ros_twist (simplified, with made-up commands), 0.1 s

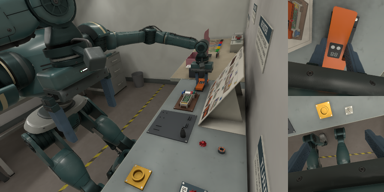R 385 -160 267, 0 0 -100, 0 -100 0, 110. L 482 523 30, 0 0 -100, -100 4 0, 36. Base. Camera 633 -327 445, -49 73 -48, 87 47 -16

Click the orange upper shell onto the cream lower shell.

right_twist: {linear: {x: 0.000, y: 0.000, z: 0.000}, angular: {x: 0.00, y: 0.00, z: 0.00}}
right_gripper: {position: 0.110}
left_twist: {linear: {x: -0.030, y: -0.055, z: 0.120}, angular: {x: 0.00, y: 0.00, z: 0.00}}
left_gripper: {position: 0.026}
cmd_vel: {linear: {x: 0.000, y: 0.000}, angular: {z: 0.00}}
